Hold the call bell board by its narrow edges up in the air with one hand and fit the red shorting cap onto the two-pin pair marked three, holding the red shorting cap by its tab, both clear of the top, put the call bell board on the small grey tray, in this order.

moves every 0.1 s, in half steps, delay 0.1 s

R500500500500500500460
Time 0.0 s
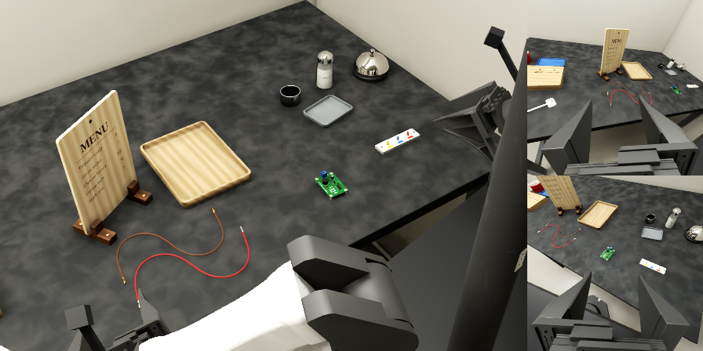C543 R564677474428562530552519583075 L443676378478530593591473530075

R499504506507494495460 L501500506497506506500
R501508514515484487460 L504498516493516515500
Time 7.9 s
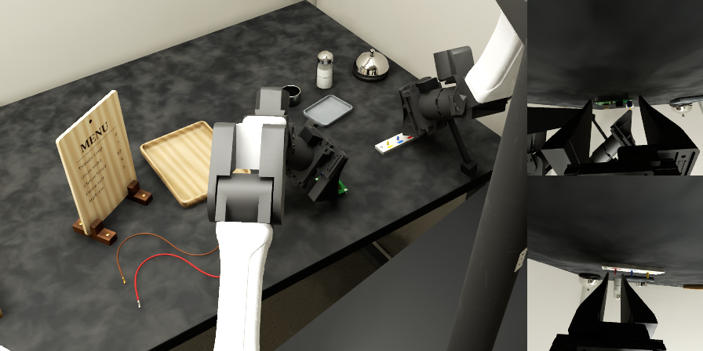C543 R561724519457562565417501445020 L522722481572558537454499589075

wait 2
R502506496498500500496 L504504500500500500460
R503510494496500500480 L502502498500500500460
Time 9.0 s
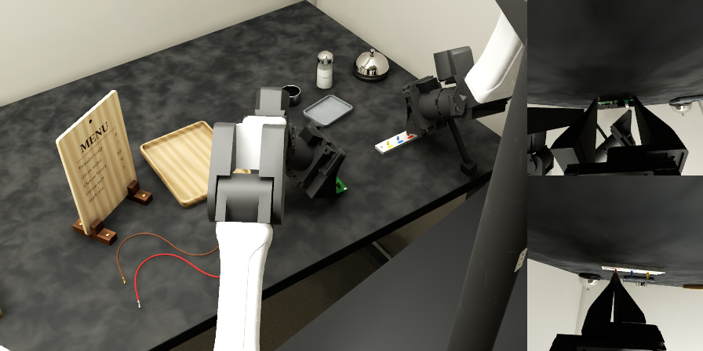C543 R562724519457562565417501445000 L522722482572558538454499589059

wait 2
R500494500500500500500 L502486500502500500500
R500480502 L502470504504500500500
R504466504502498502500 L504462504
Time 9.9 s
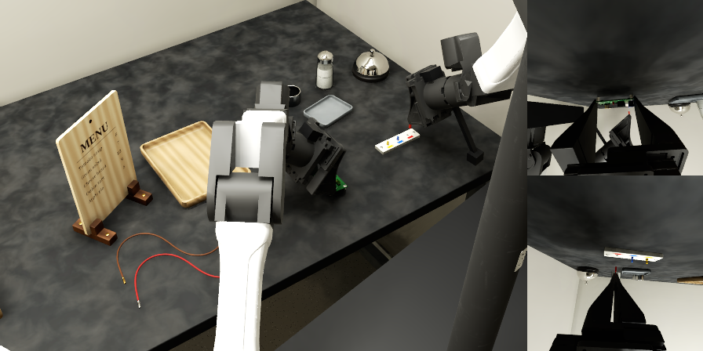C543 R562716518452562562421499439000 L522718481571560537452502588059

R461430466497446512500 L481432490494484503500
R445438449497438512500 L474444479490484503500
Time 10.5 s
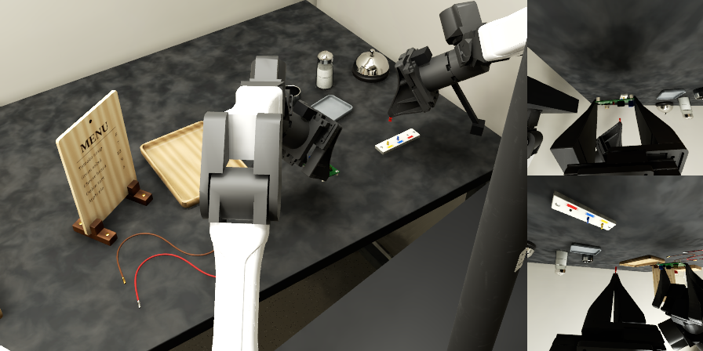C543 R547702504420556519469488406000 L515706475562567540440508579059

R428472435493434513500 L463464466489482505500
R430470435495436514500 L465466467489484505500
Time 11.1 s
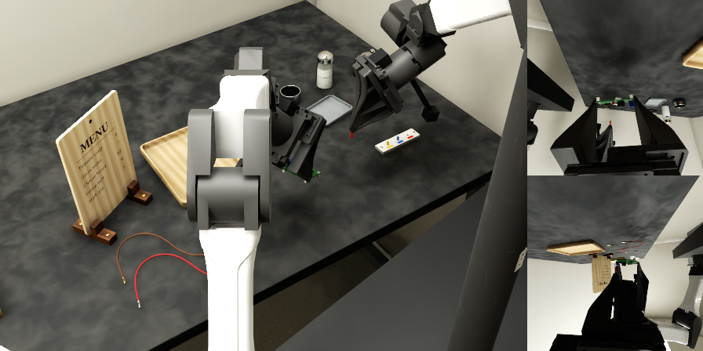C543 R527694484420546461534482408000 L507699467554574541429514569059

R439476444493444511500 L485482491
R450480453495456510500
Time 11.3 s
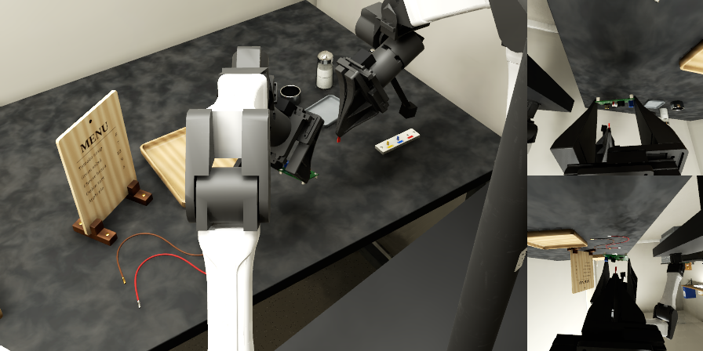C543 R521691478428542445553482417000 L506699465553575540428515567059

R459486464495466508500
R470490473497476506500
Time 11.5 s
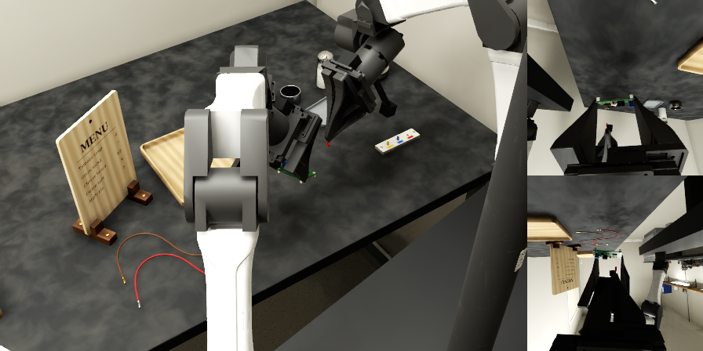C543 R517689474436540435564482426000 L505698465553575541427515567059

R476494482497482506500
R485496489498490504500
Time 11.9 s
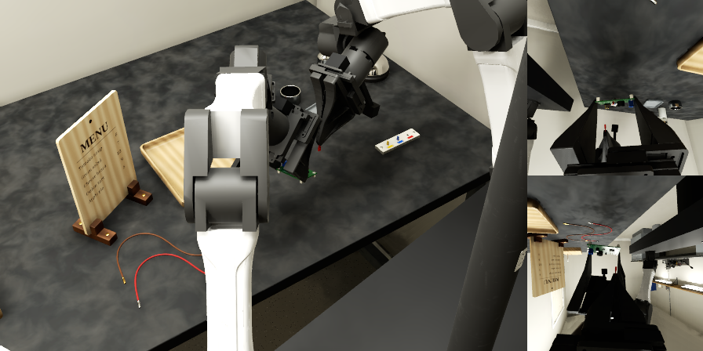C543 R514688471442538428572483433000 L505698465553575541427515567059

hold
R489502491
R482506482500500504500
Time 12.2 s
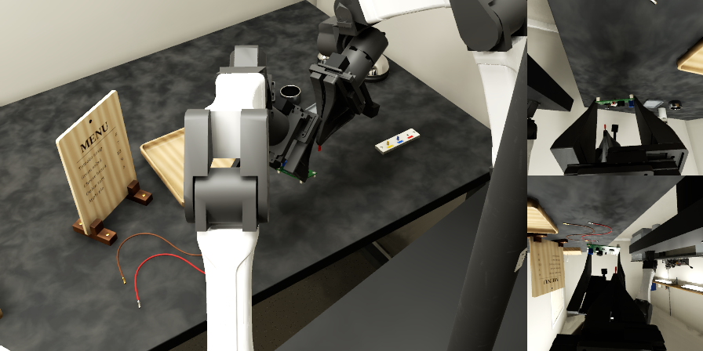C543 R514688471442538428572483433000 L505698465553575541427515567059

R480512478499502506500
R484510480
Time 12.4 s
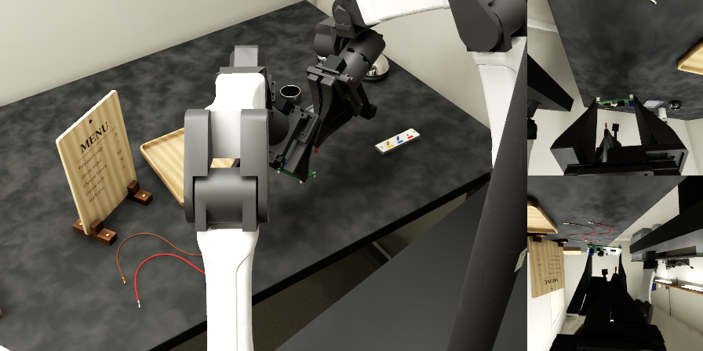C543 R512689470442537428572483433000 L505698465553575541427515567059

R487504485
R489500487498500504500
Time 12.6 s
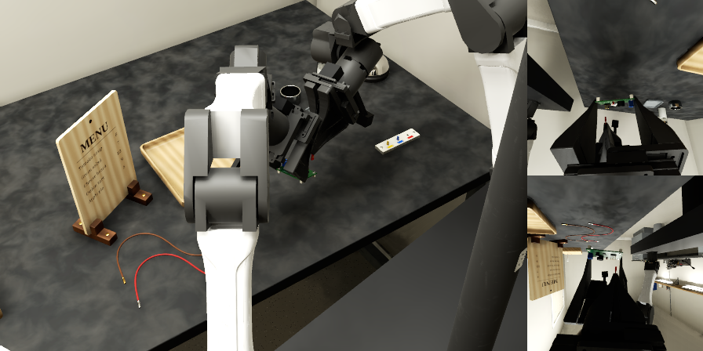C543 R510691468441537428572484433000 L505698465553575541427515567059

R491498489
R493498491
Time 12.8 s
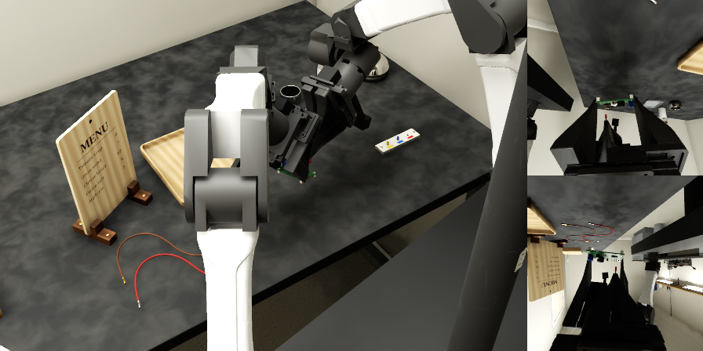C543 R509692467441536428572484433000 L505698465553575541427515567059

hold
R499498494
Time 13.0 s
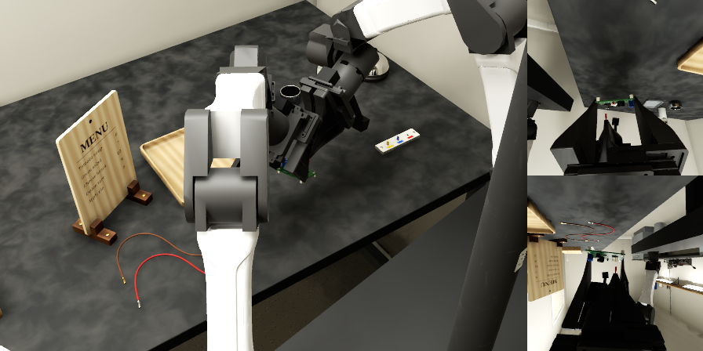C543 R509692467441536428572484433000 L505698465553575541427515567059

hold
hold
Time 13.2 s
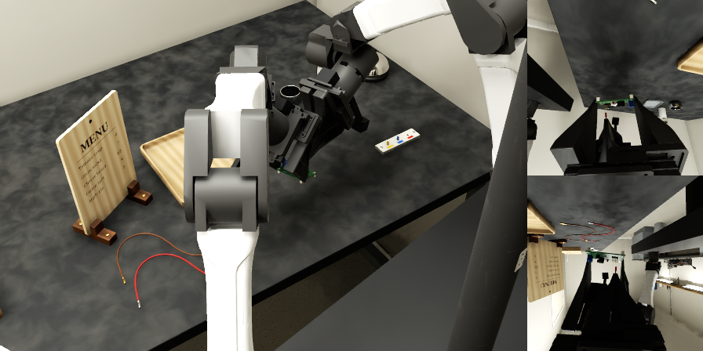C543 R509692467441536428572484433000 L505698465553575541427515567059

R498502498500498502500
R500508500
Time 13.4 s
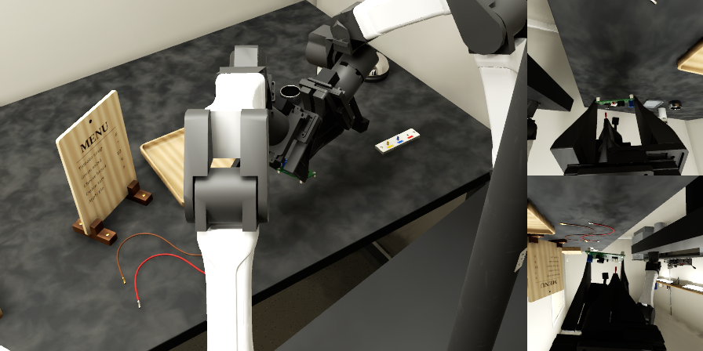C543 R509693467441536428572484433000 L505698465553575541427515567059

R498510500
R498512498
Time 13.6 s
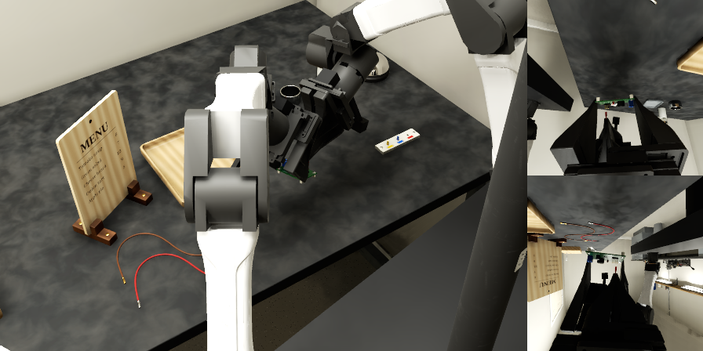C543 R509693467441536428573485433000 L505698465553575541427515567059

R500512498496500498500
R500514496494500495500
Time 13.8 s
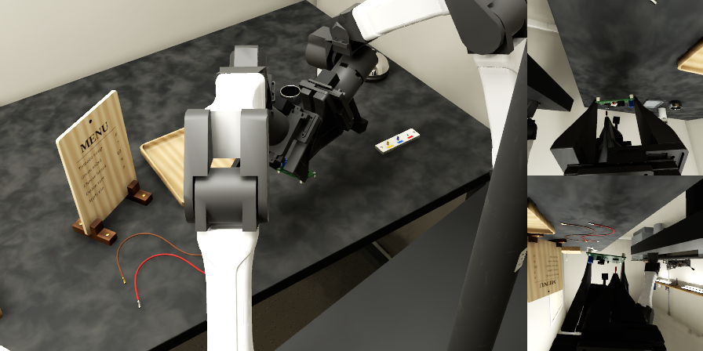C543 R508693467441536428573485433000 L505698465553575541427515567059

R500514498494500495500
R500514498 L496486498
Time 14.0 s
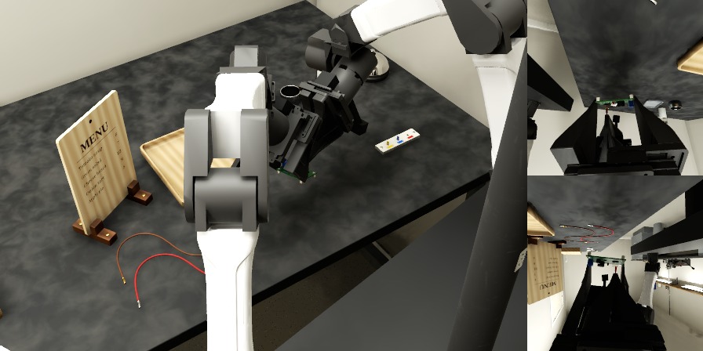C543 R509694467441535427573484433000 L505698465553575540427515567059

hold
L496486500502498500500
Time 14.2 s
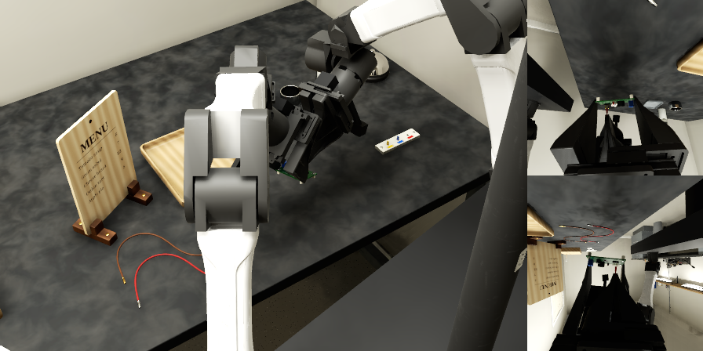C543 R508694467441535427573483433000 L505698465552575540427515567059

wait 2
R502508496496500496500 L503482506506500499500
R501504494 L511480515510500497500
R503508494496500496500 L510472521513500495500
R505514492497500494500 L512462525516500496500
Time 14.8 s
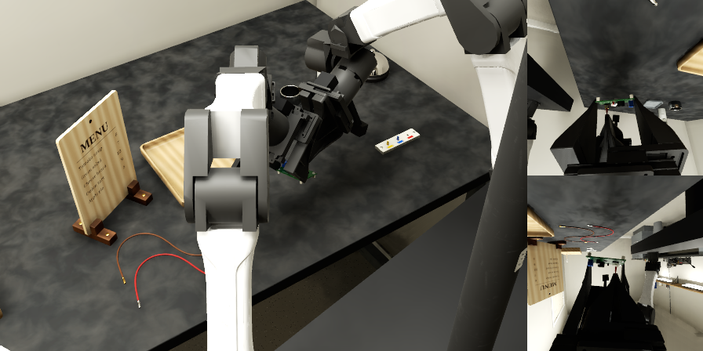C543 R508694467441535427572483433000 L506698465553575540427515567059

R511524491497498488500 L515442536523502494500
R517534490498496484500 L518424544531502491500
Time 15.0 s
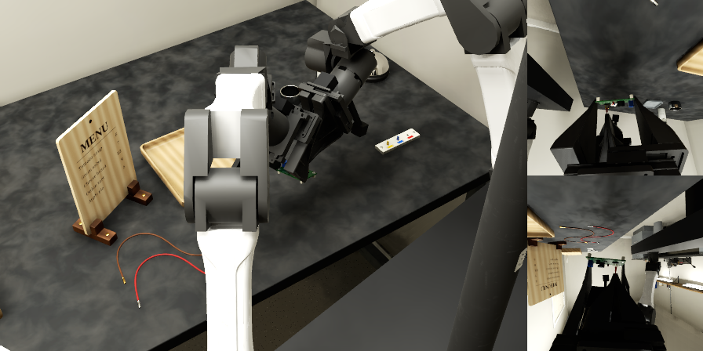C543 R508695467441535427572482433000 L506698465553575541427515567059

R523544490500496480500 L519410550535504489500
R527550490502494476500 L519398554539504490500
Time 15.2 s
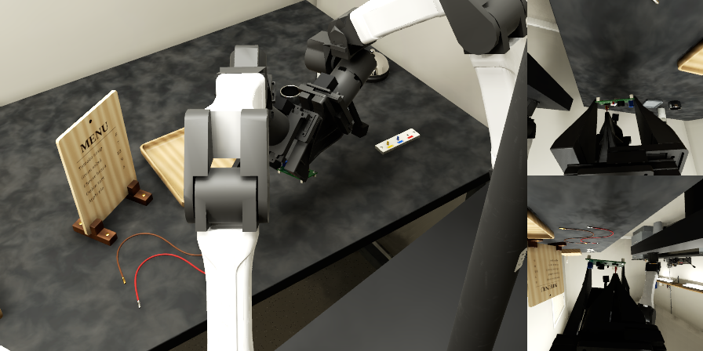C543 R509696467442536427572482433000 L506698465553574541427516567059

R529548491 L519396552539504490500
hold
hold
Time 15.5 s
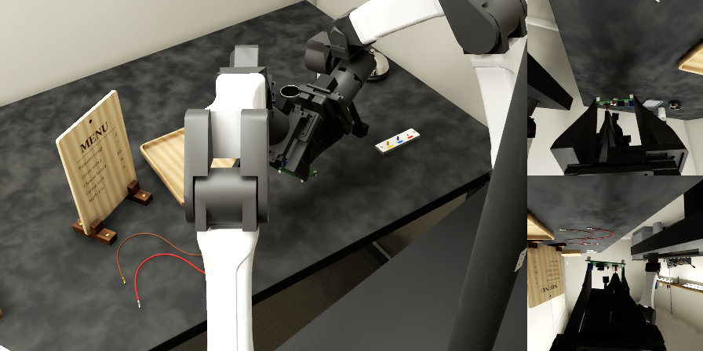C543 R509696467442536427572481433000 L506698466553574541427515567059

R525544490 L519400552539504492500
R517528494499498486500 L514418542533504493500
R506512497497500494500 L509436531524502496500
R502500496496500498500 L506456521516502498500
R498494498496502502500 L501476510508500501500
R496492498 L500492498502500502500
L495504489496498504500
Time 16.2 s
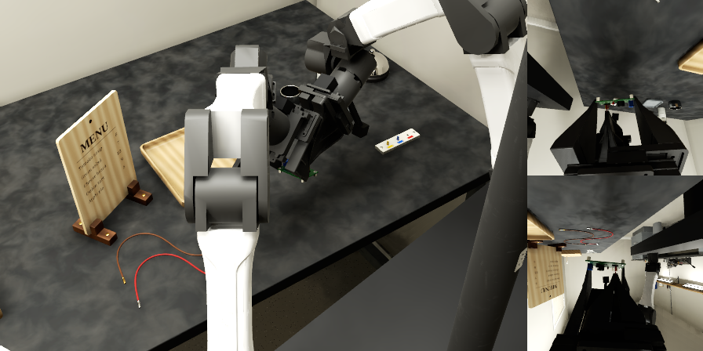C543 R509696467441536427572481433000 L506698465553574541427516567059

R500496496496500500500 L495508487494498503500
R500500496 L497506488
L497500494498498504500
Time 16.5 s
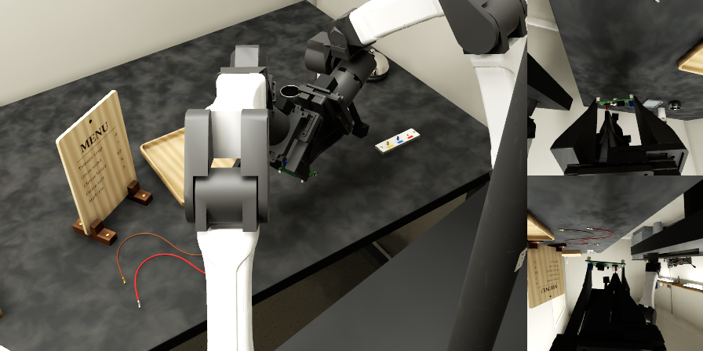C543 R509696467442536427572481433000 L506698465553575541427516566059

L496494498500498502500
R500500496 L496492498
L498494498500500502500
hold
L500492498
R500500496496500498530
hold
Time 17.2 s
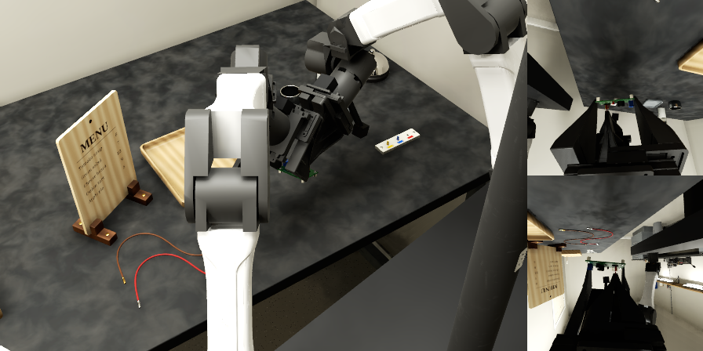C543 R509696467442536427572481433000 L506698465553575541427516567059

hold
hold
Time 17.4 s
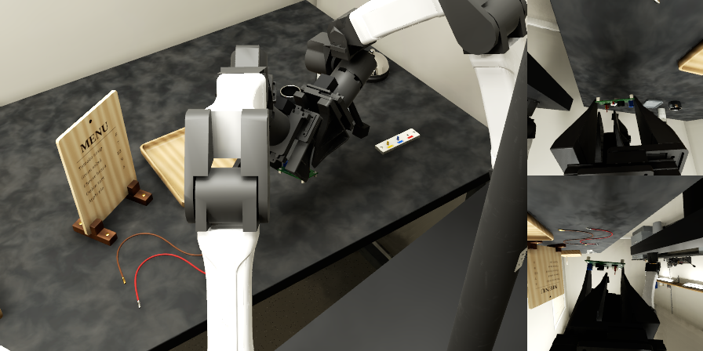C543 R509696466442536427572480433030 L506698465553575540427516566059

R498502500498500500540
R498504504500500498540
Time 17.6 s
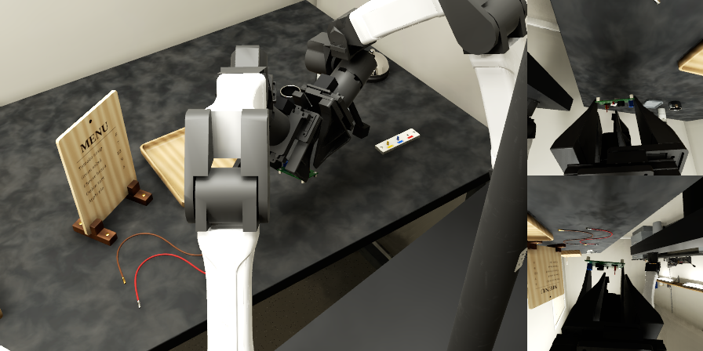C543 R509696466442536427572480433030 L506698465553575540427516566059

R495508508502498496523
R493514513507496495500
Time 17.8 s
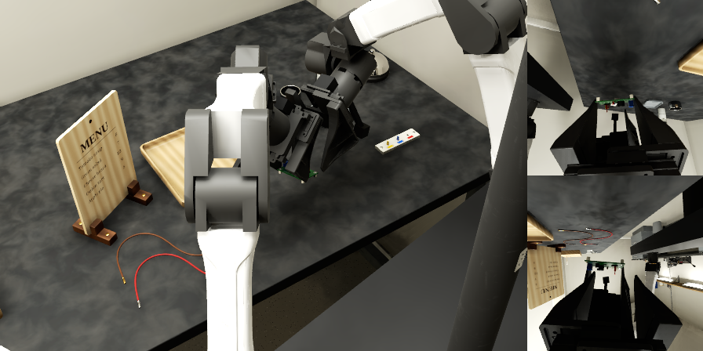C543 R509696467442536427572480433070 L506698465553575540427516566059

R490520517509496493500
R493526509507496493500
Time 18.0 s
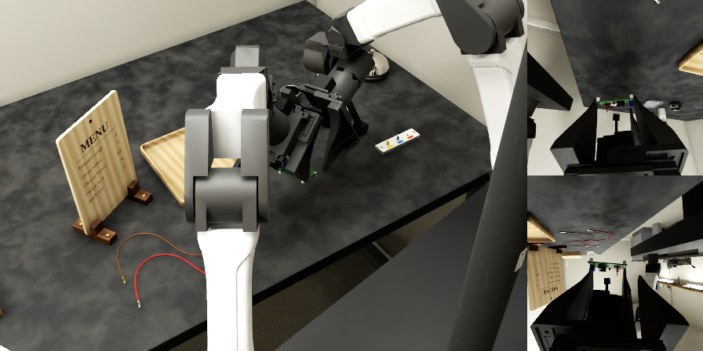C543 R508697468443538427572480434075 L506698465553575540427516566059

R496530502503498494500
R498528498
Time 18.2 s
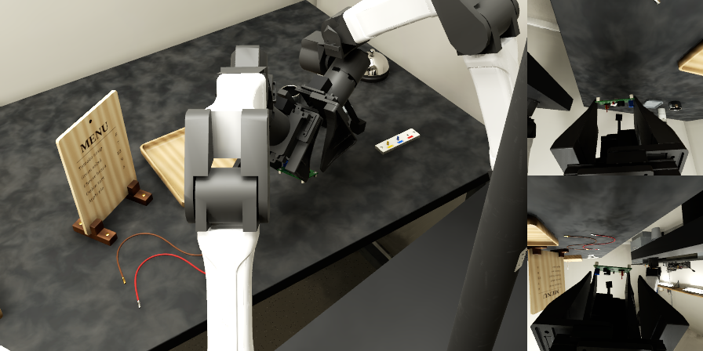C543 R508698469445541428572481434075 L506698465553575540427516566059

R500524496
R503520492
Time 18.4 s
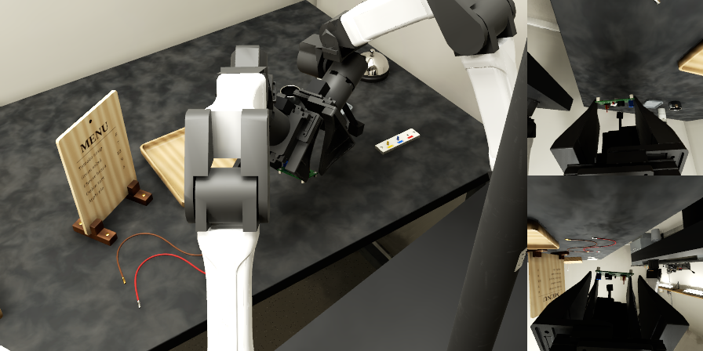C543 R507700469445541428572481434075 L506698465553575540427516566059

hold
hold
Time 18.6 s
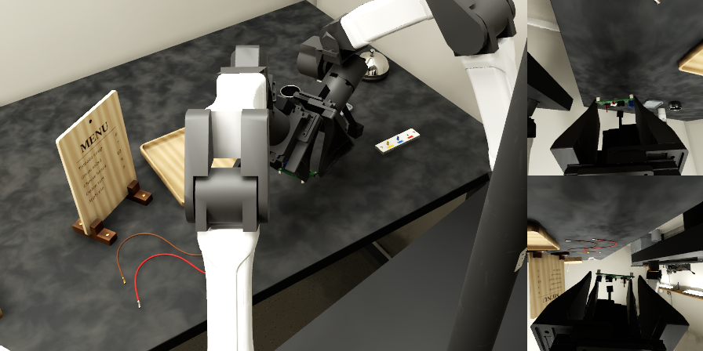C543 R507701469444541428572482434075 L506698465553575540427516566059

hold
R502504498498500498460
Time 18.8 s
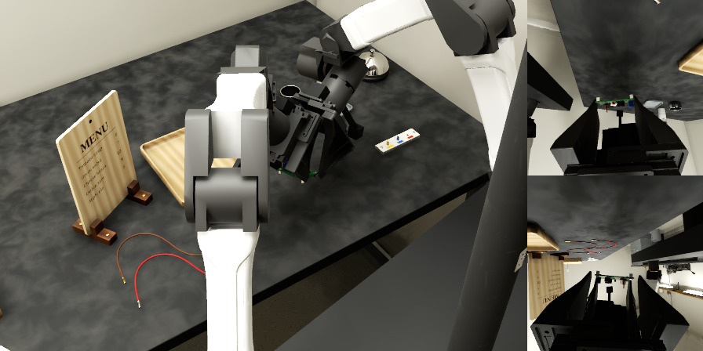C543 R507702469445541428572481434075 L506698465553575540427516566059

R500498498498500500460
R500498498498500500460
